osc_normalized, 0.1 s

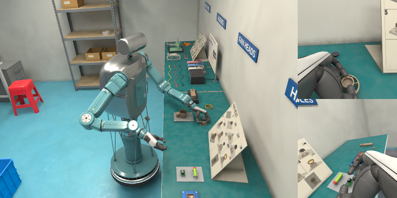R 459 -463 148, 78 38 -50, 44 -90 0, 17, tips 17 24 106, 17 69 107, 7 44 74. L 623 -12 10, 27 -59 -76, -91 -42 0, 13, tips 17 -26 107, 17 -65 108, 6 -44 67. Base. Camera 737 -1438 1045, -31 81 -50, 95 31 -7

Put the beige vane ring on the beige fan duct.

[0.000, 0.000, 0.000, 0.000, 0.000, 0.000, 0.65, 0.000, 0.000, 0.000, 0.000, 0.000, 0.000, 0.000, 0.000, 0.000, 0.000, 0.001, 0.021, 0.000, 0.000, 0.000, 1.00, 0.000, 0.000, 0.000, 0.000, 0.000, 0.000, 0.000, 0.000, -0.009, 0.000, 0.000, 0.000]
